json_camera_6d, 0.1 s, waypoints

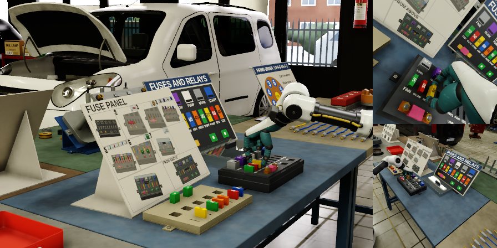R 208 108 1505, 0 98 20, -83 -11 55, 14, tips 15 26 124, 15 65 126, 7 45 63, -10 43 56, -22 42 51. Base. Camera 457, 1 -98 -19
{"arm": {"position": [0.208, 0.108, 1.505], "rotation": [-0.562, 0.161, -0.811, -0.827, -0.112, 0.551], "gripper": 0.014, "thumb": [0.015, 0.026, 0.124], "index": [0.015, 0.065, 0.126], "middle": [0.007, 0.045, 0.063], "ring": [-0.010, 0.043, 0.056], "little": [-0.022, 0.042, 0.051]}, "base": [0.000, 0.000, 0.000]}

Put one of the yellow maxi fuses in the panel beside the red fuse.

{"arm": {"position": [0.208, 0.099, 1.503], "rotation": [-0.555, 0.152, -0.818, -0.832, -0.112, 0.544], "gripper": 0.027, "thumb": [0.015, 0.017, 0.124], "index": [0.015, 0.075, 0.125], "middle": [0.007, 0.045, 0.067], "ring": [-0.010, 0.041, 0.058], "little": [-0.021, 0.040, 0.053]}, "base": [0.000, 0.000, -0.001]}
